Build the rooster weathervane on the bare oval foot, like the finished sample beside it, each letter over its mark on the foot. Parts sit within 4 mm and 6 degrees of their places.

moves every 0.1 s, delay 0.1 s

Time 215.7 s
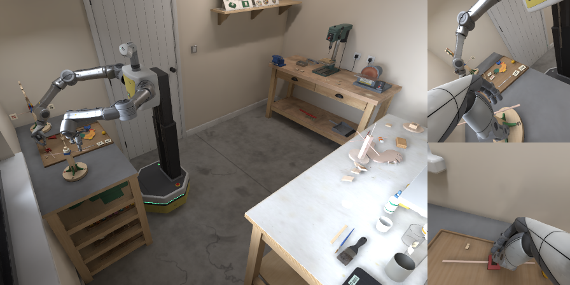C536 R180783632531594485412523459000t518545633i526556635m507553635r489545565e221687719 L285744574500600500549500413054t513484634i526414635m507414635r489457571e378672565

hold
L500499502
hold
hold
hold
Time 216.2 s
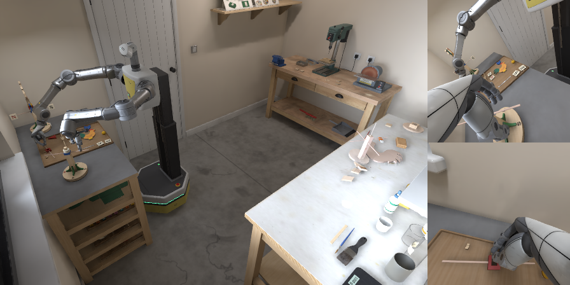C536 R180783632531594485412522459000t518545633i526556635m507553635r489545565e221687719 L285745574500600500549500413054t513484634i526414635m507414635r489457571e378672565

R501500501
R501508501
R501517502
R501519502
R500516502
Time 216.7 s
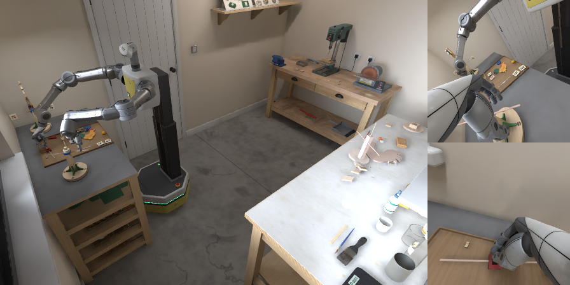C536 R180789632531594485412522459000t518545633i526556635m507553635r489545565e222692718 L285745574500600500549500413054t513484634i526414635m507414635r489457571e378672565

R501512501 L500499502
R502508502
R501505502
R501503502 L501499501
hold
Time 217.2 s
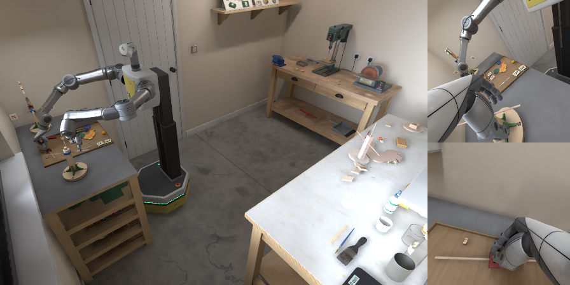C536 R180794632531594485412522459000t518545633i526556635m507553635r489545565e222696718 L285745574500600500549500413054t513484634i526414635m507414635r489457571e378672565

R502500501
R504499504
R508499506m500500499
R509498508
R509498508
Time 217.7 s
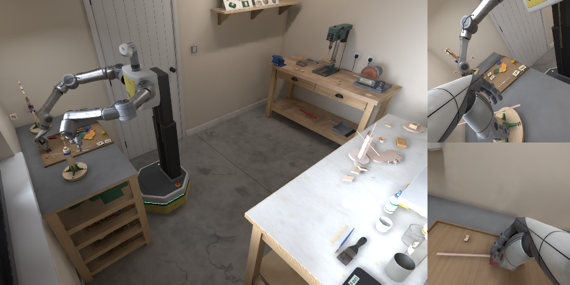C536 R183794634530594485412522459000t518545633i526556635m507553634r489545565e222693719 L285745574500600500549500413054t513484634i526414635m507414635r489457571e378672565

R509499507
R508499507
R505499505
R503498502
R501495501
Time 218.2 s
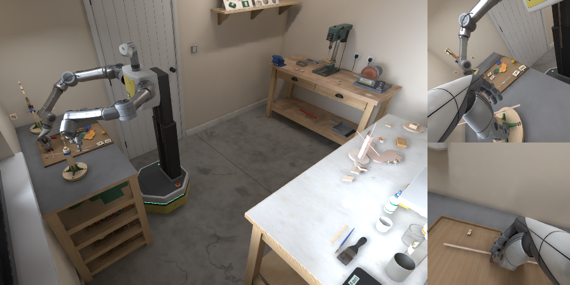C536 R185794636531594485412522459000t518545633i526556635m507553634r489545565e221690720 L285745574500600500549500413054t513484634i526414635m507414635r489457571e378672565

R501490501
R501485501
R502481501
R501477501
R501478502
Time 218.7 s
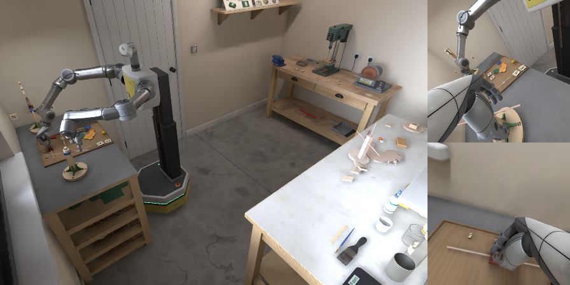C536 R185786636531594485412522459000t518545633i526556635m507553634r489545565e221684721 L285745574500600500549500413054t513484634i526414635m507414635r489457571e378672565

R501485501e501492500
R501494501
hold
hold
hold
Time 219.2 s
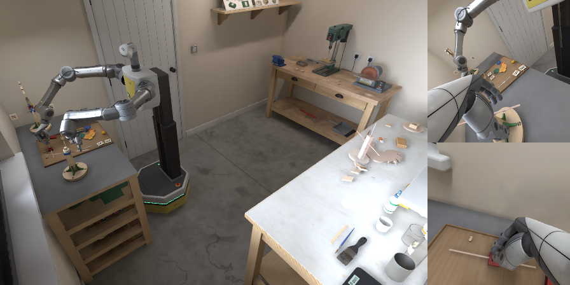C536 R185783636531594485412522459000t518545633i526556635m507553634r489545565e221681721 L285745574500600500549500413054t513484634i526414635m507414635r489457571e378672565

hold
R501499503
R501499503
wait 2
R509500500498491500500
R516500498496484500500
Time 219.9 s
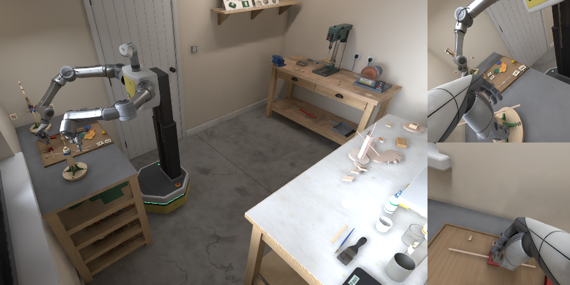C536 R186783636531594485412522457000t518545633i526556635m507553634r489545565e220682723 L285745574500600500549500413054t513484634i526414635m507414635r489457571e378672565

R512500500496487500500
R506499501
hold
hold
R501509501
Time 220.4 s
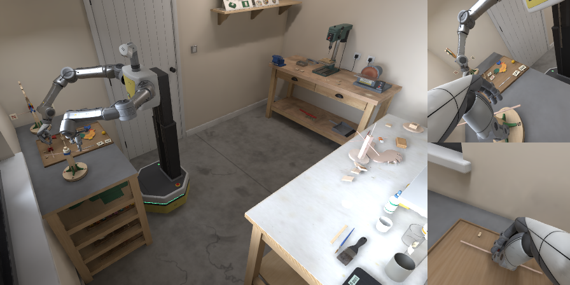C536 R190783636533593486420520444000t518545633i526556635m507553634r489545565e219685727 L285745574500600500549500413054t513484634i526414635m507414635r489457571e378672565

R501518501
R501520501
R501516501500500500500
R502511501
R502508502
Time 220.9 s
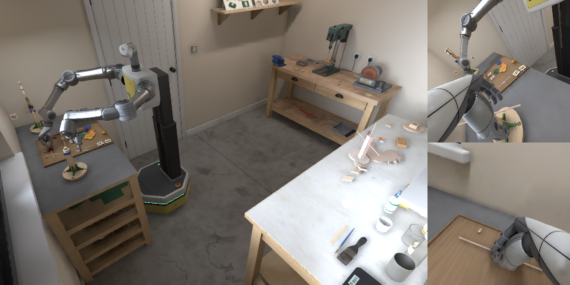C536 R190791635534593487420521444000t518545633i526556635m507553634r489545565e219692726 L285745574500600500549500413054t513484634i526414635m507414635r489457571e378672565

R501505501
R501504501
hold
R502500502
R504499504
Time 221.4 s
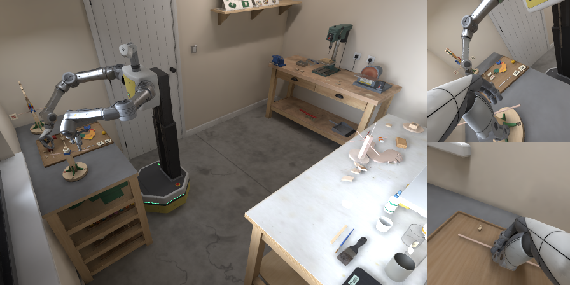C536 R190794635533593487420521444000t518545633i526556635m507553634r489545565e219694725 L285745574500600500549500413054t513484634i526414635m507414635r489457571e378672565

R507499506
R509499507
R509499507
R509499507
R509499507
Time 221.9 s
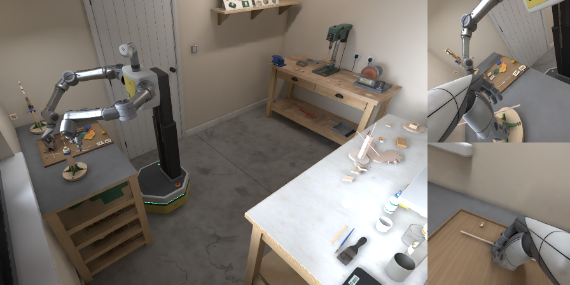C536 R193794638533593486420520444000t518545633i526556635m507553634r489545565e219690727 L285745574500600500549500413054t513484634i526414635m507414635r489457571e378672565

hold
R502498502
R501495501
R501491501
R501485501
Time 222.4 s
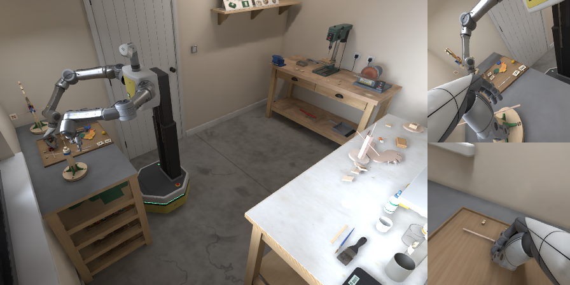C536 R195792639533593486420520444000t518545633i526556635m507553634r489545565e219687727 L285745574500600500549500413054t513484634i526414635m507414635r489457571e378672565

R502481501e500488500
R501477501e500486502
R501477501e500488502
R501486502e500495501
R501493501
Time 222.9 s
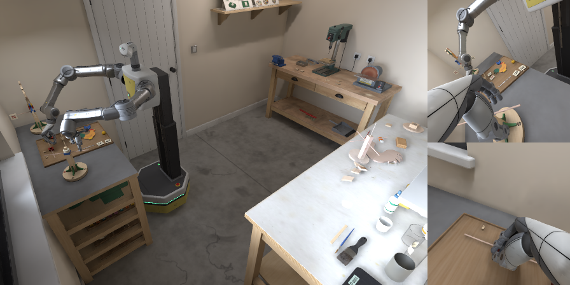C536 R195783639533593486420520444000t518545633i526556635m507553634r489545565e219679728 L285745574500600500549500413054t513484634i526414635m507414635r489457571e378672565

hold
hold
R511495511500499502500t500502500 L508505490
R521492521500499505500t499496500i500504500m500506501r500499502e503472501 L516513478
R520493522500498509500t497486501i500514501m501515501r500499504e508465489 L525520467
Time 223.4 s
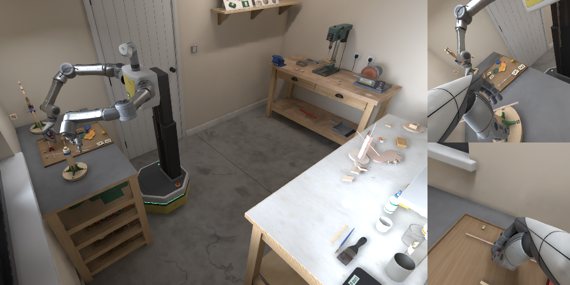C536 R198782644530594486419518444000t518544634i526556635m507555634r489545566e219672729 L288747569500600500549500413054t513484634i526414635m507414635r489457571e380673564

R511497516500497511500t497479501i501518501m501518501r500499505e515466470 L530524460
R489505498501496512500t497483500i500517500m500519500r500499504e510494472 L531527455
R470512480502496512500i500511499m499512500e498531487 L529527455
R465517477502497510500e491549502 L524523463
R468512483501499507500e494542501 L517516474
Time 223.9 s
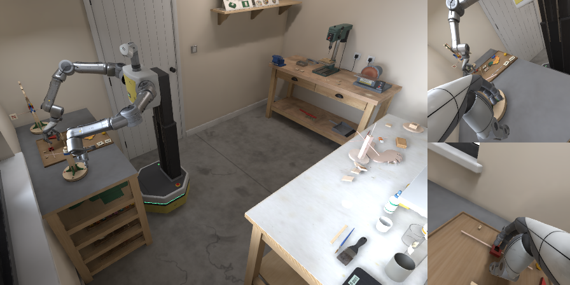C536 R189786639511599490421503438039t514523634i526578635m507579635r489543571e222673721 L303762546499600501549501413054t513484634i526414635m507414635r489457571e384682563

R482506493500500504500e498525500 L510507488
R495500498e500512496 L506501497
Re500507498 L503498501
hold
hold
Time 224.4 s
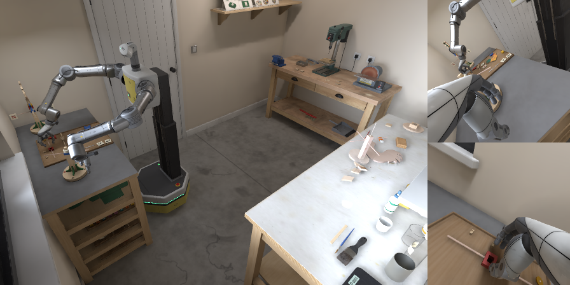C536 R186786638509599489421501438040t514523634i526579635m507579635r489543571e221678720 L306763543500600500549500413054t513484634i526414635m507414635r489457571e384683563

hold
hold
L500498502
L500497503
hold
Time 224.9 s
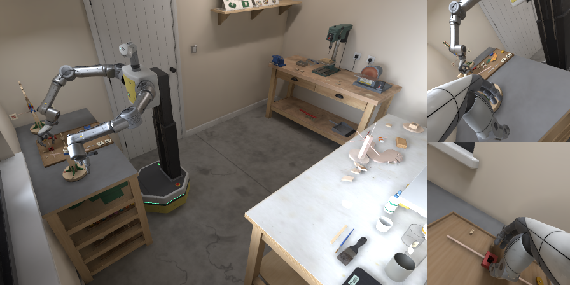C536 R185787638509599489421501439040t514523634i526579635m507579635r489543571e221678720 L305763543500600500549500413054t513484634i526414635m507414635r489457571e384683563

hold
hold
Re498509505
R502499501e495517512
Re493525518 L500499502
Re494528521 Le495505500
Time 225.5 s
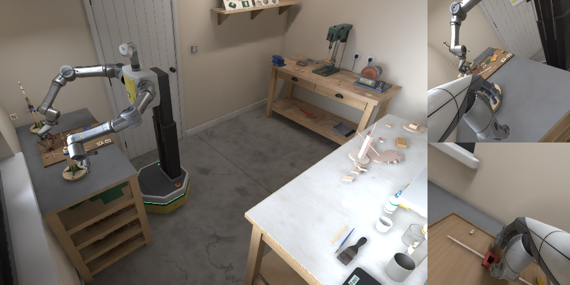C536 R186787637509599490421501438040t514523634i526579635m507579635r489543571e219683725 L305763543500600500549500413054t513484634i526414635m507414635r489457571e384683563

Re495530520 Le495504500
Re497529519
Re498532515
R501500502e500532515
Re501533512
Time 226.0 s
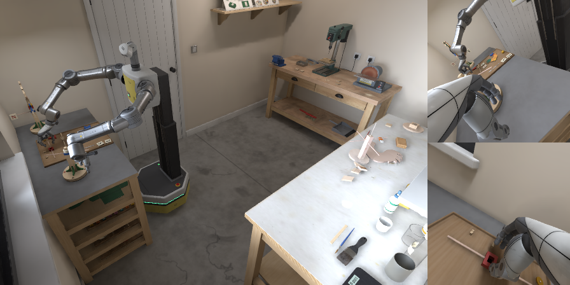C536 R185787638509599490421501439040t514523634i526579635m507579635r489543571e218697735 L305763544500600500549500413054t513484634i526414635m507414635r489457571e384684563

Re503532511
Re505535510
Re506533507
Re507530505
hold
